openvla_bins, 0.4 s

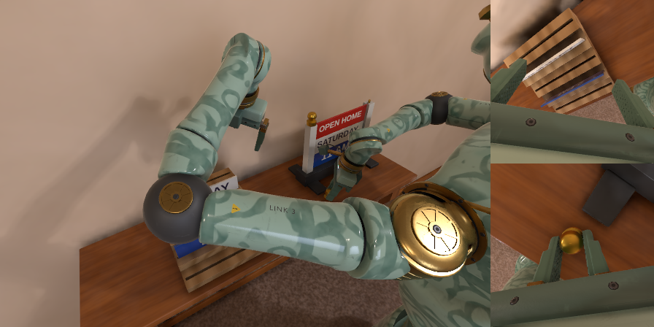R 272 94 817, -22 72 66, 29 -60 74, 27. L -26 -64 632, -13 59 80, 94 33 -10, 110. Base. Camera 638, -8 -79 -61

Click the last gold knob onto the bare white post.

143 67 114 130 146 143 0 128 128 128 128 128 128 255 128 128 128
